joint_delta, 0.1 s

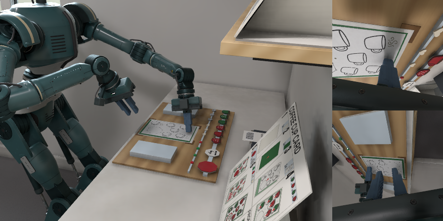R joints 54 56 -56 122 -112 69 -36, 456 -150 138, 37 41 -83, -91 0 -41, 20. L joints 67 8 -71 49 -106 62 -57, 630 0 27, 23 -38 -90, 97 0 24, 0. Torso joints 380. Base. Camera 857 -1116 588, -25 88 -39, 96 29 3

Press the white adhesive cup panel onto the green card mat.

L483532484590476500565500
